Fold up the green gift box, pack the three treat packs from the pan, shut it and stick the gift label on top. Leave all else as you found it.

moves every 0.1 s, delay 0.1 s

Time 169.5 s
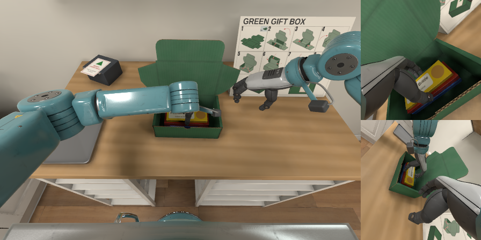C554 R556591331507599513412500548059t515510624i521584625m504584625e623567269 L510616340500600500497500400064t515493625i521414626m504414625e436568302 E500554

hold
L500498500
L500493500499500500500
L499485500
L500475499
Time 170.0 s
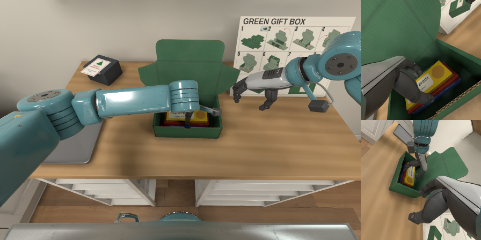C554 R556591331507599513412500548059t515510624i521584625m504584625e623567269 L509614340500600500497500400065t515493625i521414626m504413625e436567303 E500554

R492503501498500501500 L500463499501500500500
R476510504492501504500 L501450500503500500500e501475509
R469517506490502506500 L500443500504500500500e502470509
R477524505493501504500 L500440500504500500500e503464509
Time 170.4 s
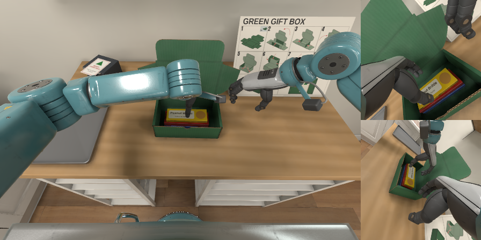C554 R550594332503600505413500549059t515510624i521584625m504584625e617571274 L510596340500600503497503400065t515493625i521414626m504413625e436557306 E500554

R489522502497500502500 L500439499505500500500e501450509
R496512500499500501500 L501439499505500500500e499440506
L500441502505500500500e499441501
L500445508505500500500e502451498
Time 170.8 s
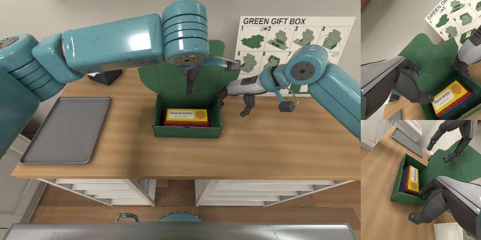C554 R545601333500600501413500550059t515510624i521584625m504584625e615574274 L510571340500599510497510401065t515493625i521414626m504413625e436535308 E500554

L500453519505500500500e503460496
L502463533505500500500e506471496
L501475541505500500500
L501489540504500500500
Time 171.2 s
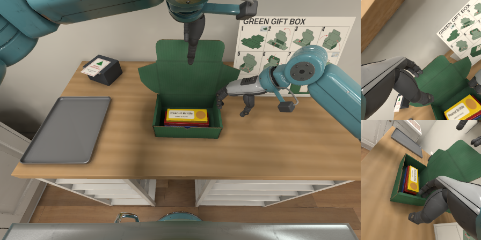C554 R545601333500600501413500550059t515510624i521584625m504584625e615574274 L510552350500599517497517402065t515493625i521414626m504413625e438522307 E500554

L501499531503500500500
L500502516
hold
L500501500
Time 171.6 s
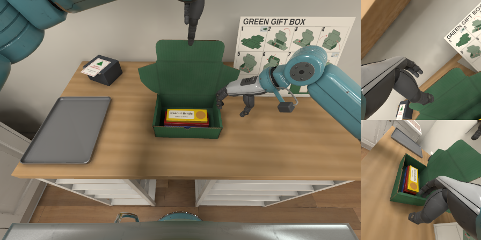C554 R545601333500600501413500550059t515510624i521584625m504584625e615574274 L510551361500598520497520402065t515493625i521414626m504413625e440523307 E500554

hold
hold
hold
R500506500 L500511498500500499500t500495500i500504500m500505500
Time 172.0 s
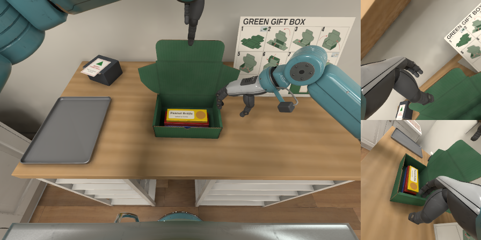C554 R545601333500600501413500550059t515510624i521584625m504584625e615574274 L510551361500598520497520402065t515493625i521414626m504413625e440523307 E500554

R500512500 L500521497t500490500i500510500m500511500
R500514500 L500526498t500489500i500511500m500512500
R501512500 L500524499500501500500t500489500i500512500m500512500
R501510500 L500515499t500491500i500506500m500505500
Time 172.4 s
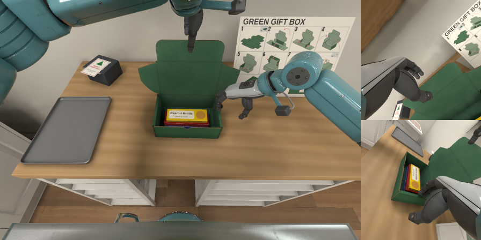C554 R545606333500600501413500550059t515510624i521584625m504584625e615576273 L510559360501598520497520402044t515483625i521424626m504425625e438529308 E500554

R500509500 Lt500497500i500505500m500504500
R500506500 L500501500t500497500
Rm500502501 Lt501495499i500505499m500503499
Lt500498500i500501500m500501500
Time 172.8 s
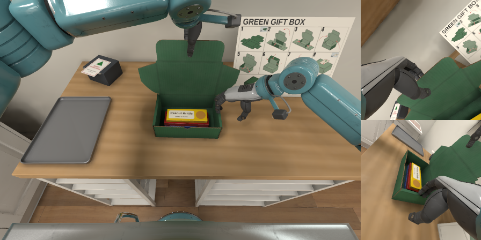C554 R545608334499600502413499550059t515510624i521584625m504583624e615577272 L510562360501598521496521402032t515477625i521430626m504430625e438530308 E500554

Rm500503501
Lt500501500
Lt500495500i500505500m500505500
Rm500504502 Li500506500
Lt500495500i500506500m500506500
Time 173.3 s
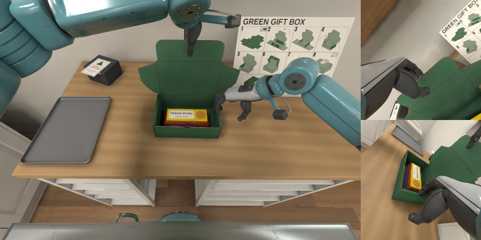C554 R545608334499600502413498550059t515509624i521584625m504583625e615577272 L510562360501598521496521402022t515472625i521435626m504435625e438530308 E500554

Rm500505502 Lt500495500i500506500m500505500
Lt500495500i500506500m500505500
Lt500495500i500506500m500506500
Rm499505502 Lt500495500i500506500m500506500
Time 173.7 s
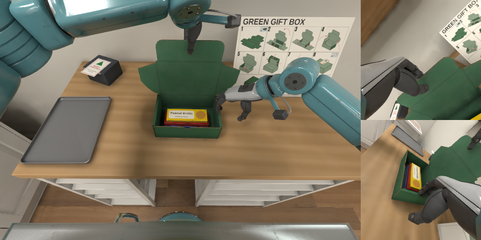C554 R545607334499600502413498550059t515509624i521584625m504583625e615577272 L510562360501598521496521402010t515466625i521442626m504441626e438530308 E500554

Rm499506502 Lt500495500i500507500m500506500
Lt500495500m500506500
R500506500i499501500 Lt500495500
Rm499507501 L500502497504500500500t500493497i500508497m501502498
